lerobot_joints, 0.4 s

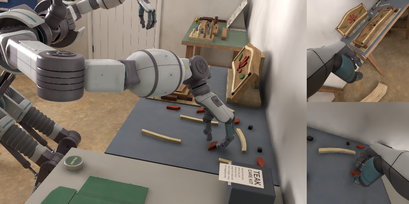R joints 136 52 -105 99 58 -79 87, 852 -330 31, -1 -1 -100, 82 -58 0, 28, tips 21 34 153, 34 84 154, 9 82 154. L joints 147 111 -86 104 110 -84 -34, 455 682 175, 0 0 -100, -86 51 0, 19, tips 21 -38 154, 34 -77 155, 9 -77 155. Torso joints 278. Camera 721 -1272 609, -9 89 -44, 99 12 6
{"right_j1.pos": 136.3, "right_j2.pos": 52.3, "right_j3.pos": -104.9, "right_j4.pos": 99.4, "right_j5.pos": 57.8, "right_j6.pos": -78.8, "right_j7.pos": 87.2, "right_grip.pos": 24, "right_thumb_x.pos": 21.5, "right_thumb_y.pos": 34.2, "right_thumb_z.pos": 152.9, "right_index_x.pos": 33.7, "right_index_y.pos": 84.1, "right_index_z.pos": 154.3, "right_middle_x.pos": 8.7, "right_middle_y.pos": 82.1, "right_middle_z.pos": 154.2, "left_j1.pos": 147.1, "left_j2.pos": 111.0, "left_j3.pos": -86.4, "left_j4.pos": 104.2, "left_j5.pos": 110.2, "left_j6.pos": -83.9, "left_j7.pos": -34.4, "left_grip.pos": 16, "left_thumb_x.pos": 21.1, "left_thumb_y.pos": -38.1, "left_thumb_z.pos": 153.8, "left_index_x.pos": 33.5, "left_index_y.pos": -77.3, "left_index_z.pos": 154.5, "left_middle_x.pos": 8.6, "left_middle_y.pos": -77.2, "left_middle_z.pos": 154.6, "t1.pos": 277.8}

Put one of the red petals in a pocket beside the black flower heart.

{"right_j1.pos": 137.5, "right_j2.pos": 52.3, "right_j3.pos": -106.3, "right_j4.pos": 99.7, "right_j5.pos": 57.7, "right_j6.pos": -78.0, "right_j7.pos": 88.0, "right_grip.pos": 24, "right_thumb_x.pos": 21.5, "right_thumb_y.pos": 33.6, "right_thumb_z.pos": 152.8, "right_index_x.pos": 33.7, "right_index_y.pos": 82.1, "right_index_z.pos": 154.3, "right_middle_x.pos": 8.7, "right_middle_y.pos": 81.8, "right_middle_z.pos": 154.7, "left_j1.pos": 147.4, "left_j2.pos": 110.8, "left_j3.pos": -85.2, "left_j4.pos": 104.0, "left_j5.pos": 110.4, "left_j6.pos": -84.8, "left_j7.pos": -34.0, "left_grip.pos": 16, "left_thumb_x.pos": 21.1, "left_thumb_y.pos": -38.2, "left_thumb_z.pos": 153.8, "left_index_x.pos": 33.6, "left_index_y.pos": -77.1, "left_index_z.pos": 154.9, "left_middle_x.pos": 8.6, "left_middle_y.pos": -77.2, "left_middle_z.pos": 154.7, "t1.pos": 268.0}
